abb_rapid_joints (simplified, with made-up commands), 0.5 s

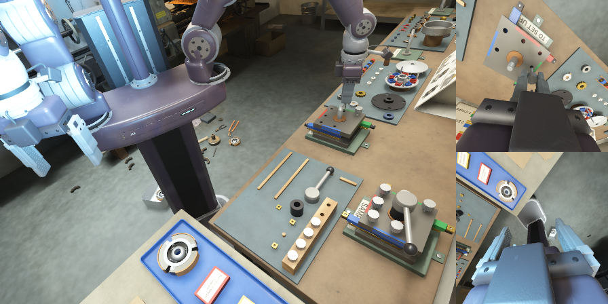R joints 4 -12 20 115 0 56 16, 329 -207 330, 0 0 -100, -34 -94 0, 94. L joints 59 33 25 86 0 36 167, 281 552 130, -1 -1 -100, -72 69 0, 21. Torso joints 794. Base. Camera 790 -48 613, -71 23 -67, 45 88 -16
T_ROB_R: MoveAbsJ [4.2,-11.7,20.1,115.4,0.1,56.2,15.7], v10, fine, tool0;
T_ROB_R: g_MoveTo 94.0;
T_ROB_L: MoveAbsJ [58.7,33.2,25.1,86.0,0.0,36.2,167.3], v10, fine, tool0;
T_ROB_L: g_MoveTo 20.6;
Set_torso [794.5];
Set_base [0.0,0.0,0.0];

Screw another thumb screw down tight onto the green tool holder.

T_ROB_L: MoveAbsJ [58.5,34.8,25.8,85.3,0.0,34.6,167.5], v30, fine, tool0;
T_ROB_L: g_MoveTo 0.0;
Set_base [0.1,0.0,0.0];
